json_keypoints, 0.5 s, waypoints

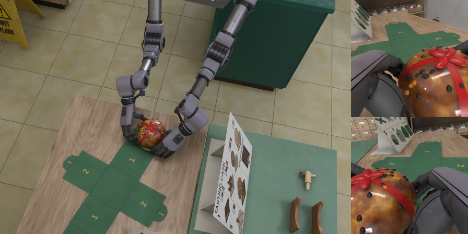R 695 -108 55, 18 64 -75, 96 -27 0, 88, tips 12 -6 124, 25 98 125, 5 97 125, -15 97 122, -38 96 106. L 721 -15 55, -14 -51 -85, -96 27 0, 88, tips 12 6 124, 25 -98 125, 5 -97 125, -15 -97 122, -38 -95 107. Base. Camera 1368 136 1488, -48 -7 -87, -24 97 5
{"right": {"points": [672.7, -184.8, 144.6, 642.4, -93.1, 55.0, 746.7, -122.5, 55.2], "thumb": [12.1, -5.7, 123.7], "index": [25.2, 98.4, 125.4], "middle": [5.0, 96.8, 125.3], "ring": [-15.3, 97.4, 121.7], "little": [-38.3, 95.6, 106.4]}, "left": {"points": [738.5, 45.2, 157.2, 669.1, -0.7, 55.2, 773.2, -30.3, 55.1], "thumb": [11.9, 5.5, 123.7], "index": [25.2, -98.4, 124.8], "middle": [5.0, -97.0, 125.2], "ring": [-15.3, -97.1, 121.7], "little": [-38.2, -95.3, 106.6]}, "base": [0.0, 0.0, 0.000]}

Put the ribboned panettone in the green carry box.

{"right": {"points": [674.8, -180.0, 174.9, 653.3, -90.2, 85.9, 740.8, -115.1, 86.1], "thumb": [15.3, 10.2, 125.9], "index": [24.7, 90.7, 126.6], "middle": [5.0, 92.8, 125.3], "ring": [-14.3, 91.4, 121.7], "little": [-37.8, 92.6, 107.9]}, "left": {"points": [737.6, 39.9, 187.5, 675.6, -8.8, 85.8, 765.0, -34.2, 85.9], "thumb": [20.6, -1.3, 125.7], "index": [25.3, -94.1, 125.2], "middle": [5.0, -97.1, 125.2], "ring": [-15.8, -97.7, 121.7], "little": [-38.7, -95.3, 106.7]}, "base": [0.2, 0.1, 0.000]}
